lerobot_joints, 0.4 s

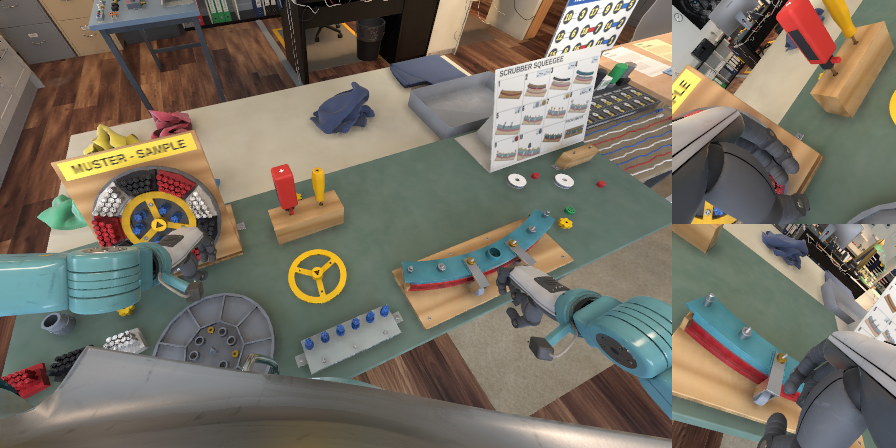R joints -19 50 -6 135 25 -64 29, 326 -286 129, 0 0 -100, 98 18 0, 13, tips 17 27 106, 17 67 108, 7 44 74. L joints 42 81 -83 143 8 -69 92, 313 302 154, 4 1 -100, -99 -15 -4, 20, tips 15 -29 124, 23 -64 125, 6 -64 126. Torso joints 445. Base. Camera 102 10 651, 57 8 -82, 14 -99 0
{"right_j1.pos": -19.2, "right_j2.pos": 49.7, "right_j3.pos": -5.6, "right_j4.pos": 135.3, "right_j5.pos": 25.3, "right_j6.pos": -63.6, "right_j7.pos": 28.9, "right_grip.pos": 14, "right_thumb_x.pos": 17.0, "right_thumb_y.pos": 27.1, "right_thumb_z.pos": 106.3, "right_index_x.pos": 17.3, "right_index_y.pos": 66.8, "right_index_z.pos": 107.7, "right_middle_x.pos": 6.6, "right_middle_y.pos": 43.5, "right_middle_z.pos": 73.7, "left_j1.pos": 41.9, "left_j2.pos": 80.7, "left_j3.pos": -83.3, "left_j4.pos": 143.4, "left_j5.pos": 7.7, "left_j6.pos": -68.6, "left_j7.pos": 92.1, "left_grip.pos": 21, "left_thumb_x.pos": 15.2, "left_thumb_y.pos": -29.0, "left_thumb_z.pos": 124.0, "left_index_x.pos": 23.3, "left_index_y.pos": -64.3, "left_index_z.pos": 125.1, "left_middle_x.pos": 6.2, "left_middle_y.pos": -64.2, "left_middle_z.pos": 125.7, "t1.pos": 444.8, "forward.pos": 0.0, "left.pos": 0.0, "turn_left.pos": 0.0}

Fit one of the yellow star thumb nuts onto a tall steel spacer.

{"right_j1.pos": -19.1, "right_j2.pos": 49.7, "right_j3.pos": -5.7, "right_j4.pos": 135.3, "right_j5.pos": 25.3, "right_j6.pos": -63.7, "right_j7.pos": 28.9, "right_grip.pos": 14, "right_thumb_x.pos": 17.4, "right_thumb_y.pos": 26.7, "right_thumb_z.pos": 106.4, "right_index_x.pos": 17.0, "right_index_y.pos": 66.7, "right_index_z.pos": 107.6, "right_middle_x.pos": 6.6, "right_middle_y.pos": 43.9, "right_middle_z.pos": 73.1, "left_j1.pos": 39.2, "left_j2.pos": 96.2, "left_j3.pos": -83.0, "left_j4.pos": 141.0, "left_j5.pos": 7.3, "left_j6.pos": -56.5, "left_j7.pos": 100.0, "left_grip.pos": 21, "left_thumb_x.pos": 15.6, "left_thumb_y.pos": -28.4, "left_thumb_z.pos": 124.3, "left_index_x.pos": 23.3, "left_index_y.pos": -64.4, "left_index_z.pos": 125.0, "left_middle_x.pos": 6.2, "left_middle_y.pos": -64.3, "left_middle_z.pos": 125.7, "t1.pos": 444.7, "forward.pos": 0.1, "left.pos": -0.1, "turn_left.pos": 0.0}
